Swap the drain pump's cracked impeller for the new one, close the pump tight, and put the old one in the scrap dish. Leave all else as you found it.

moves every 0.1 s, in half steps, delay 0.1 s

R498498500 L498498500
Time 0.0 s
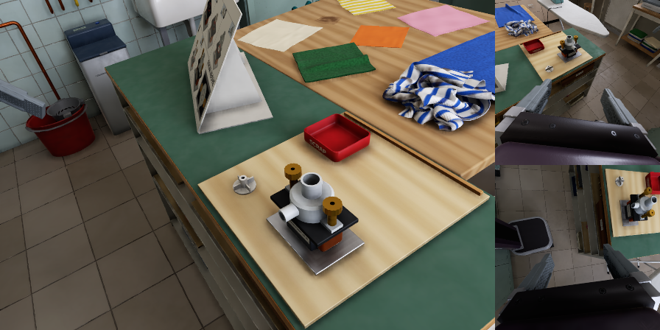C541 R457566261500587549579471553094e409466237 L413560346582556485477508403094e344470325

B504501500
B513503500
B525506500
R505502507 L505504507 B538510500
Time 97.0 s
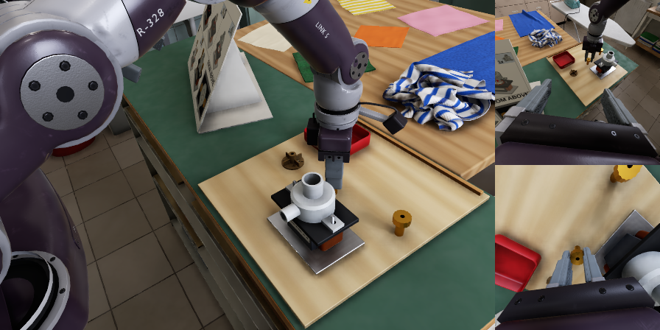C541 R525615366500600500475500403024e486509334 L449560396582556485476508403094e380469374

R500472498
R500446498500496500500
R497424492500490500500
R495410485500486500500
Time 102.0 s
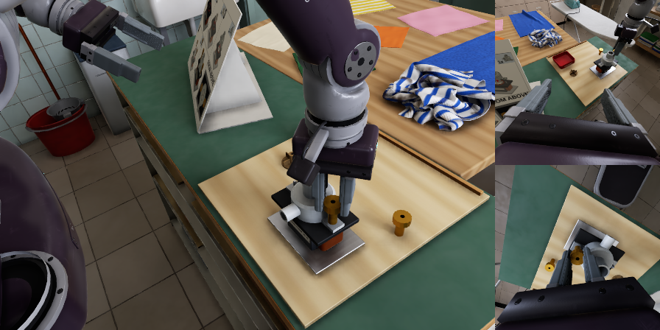C541 R519596333500600500411500546024e478485313 L449560395582556485476508403094e380469375

R498504500500616500500
R498504500500616500500
R498504500500616500500
R498504500500616500500
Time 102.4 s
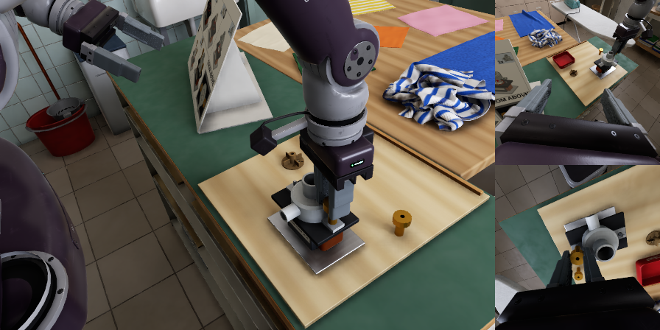C541 R519596333500600500474500597024e478486313 L449560396582556485476508403094e380469375

R498504500500616500500
R498504498500614500500
R500504498500614500500e507502505
R500504498498616500500 Le498500500
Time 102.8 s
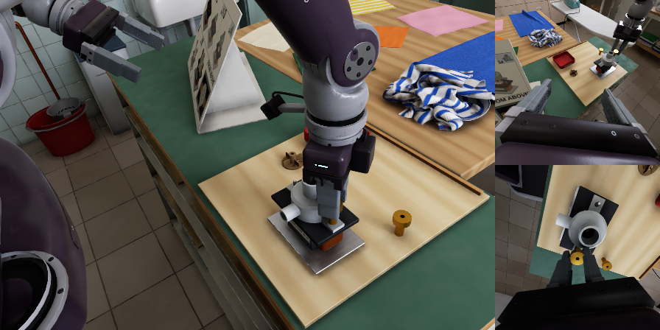C541 R519596333500600500545500589024e478486313 L449560396582556485476508403094e380469375

R500504498498616500500
R500504498500614500500
R498504498500616500500
R498504498498616500500e507500505
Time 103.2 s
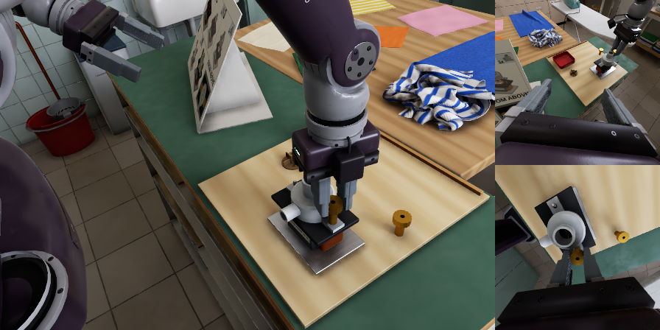C541 R519596334500600500599500516024e478486313 L449560396582556485476508403094e380469375

R498504498498616500500 Le498500500
R498504498500616500500
R497504496500608500500
R498504498500568500500
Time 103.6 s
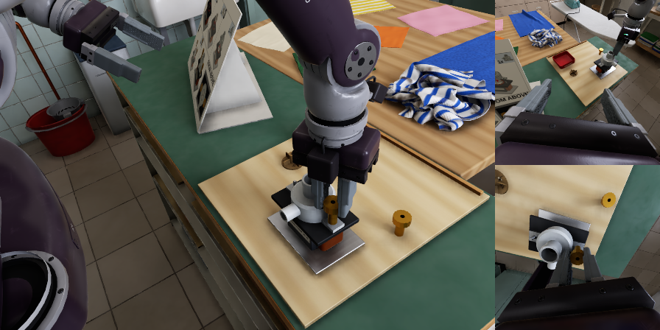C541 R519596334500600500584500445024e478486313 L449561396582556485476508403094e380470375

R498504498500526500500
hold
hold
R498504498500454502510
